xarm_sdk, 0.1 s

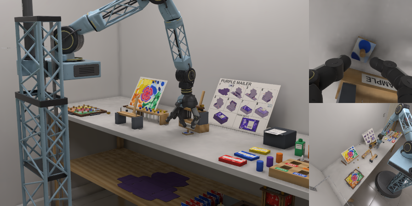R 620 -286 57, 12 2 -99, -18 98 -1, 32, tips 0 -29 176, 30 124 157, 0 26 178, -30 124 157. Camera -823 -1824 583, 61 77 -19, 79 -62 0
arm.set_servo_cartesian([619.7, -286.2, 56.9, -179.7, 6.7, -169.6])
arm.set_gripper_position(177)
arm.move_thumb(0.0, -28.6, 175.6)
arm.move_index(30.3, 124.5, 157.2)
arm.move_middle(0.0, 26.3, 178.3)
arm.move_ring(-30.3, 124.4, 156.9)

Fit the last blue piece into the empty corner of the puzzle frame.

arm.set_servo_cartesian([619.5, -285.7, 57.5, -179.5, 6.8, -169.6])
arm.move_thumb(0.0, -28.2, 175.5)
arm.move_index(30.3, 124.1, 158.0)
arm.move_middle(0.0, 27.0, 178.3)
arm.move_ring(-30.3, 123.9, 157.1)
